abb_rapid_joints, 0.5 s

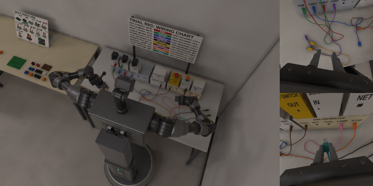R joints 36 48 -57 103 -48 -46 97, 539 -292 143, 51 11 -86, 20 -98 0, 17. L joints 36 67 -56 131 -66 -36 111, 391 341 209, 34 -16 -93, -42 -91 0, 36. Torso joints 927. Base. Camera -403 -300 1874, 44 18 -88, 36 -93 -1
T_ROB_R: MoveAbsJ [36.3,47.7,-57.4,103.4,-47.6,-45.7,97.0], vmax, fine, tool0;
T_ROB_R: g_MoveTo 16.9;
T_ROB_L: MoveAbsJ [35.8,66.9,-56.1,130.9,-66.4,-35.6,110.9], vmax, fine, tool0;
T_ROB_L: g_MoveTo 35.8;
Set_torso [926.9];
Set_base [0.0,0.0,0.0];

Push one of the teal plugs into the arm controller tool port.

T_ROB_R: MoveAbsJ [37.4,35.6,-58.4,78.7,-35.5,-44.7,89.2], vmax, fine, tool0;
T_ROB_R: g_MoveTo 0.0;
T_ROB_L: MoveAbsJ [35.8,67.0,-56.2,131.1,-66.4,-35.7,111.0], vmax, fine, tool0;
